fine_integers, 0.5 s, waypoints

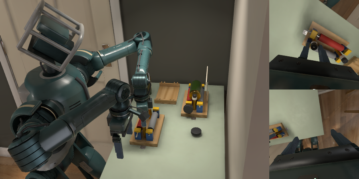R 363 -200 270, 0 -1 -100, 0 -100 1, 110. L 348 112 113, 0 0 -100, -26 97 0, 31. Base. Camera 635 -919 957, -25 81 -53, 97 23 -9
36313,-20048,26968,31340,3,-9,11000,34846,11218,11276,4050,-31120,21,3055,0,0,0

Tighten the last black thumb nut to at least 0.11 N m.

36304,-20080,26950,31341,3,-7,11000,34884,11234,11279,19707,-24390,-28,3055,-10,9,4
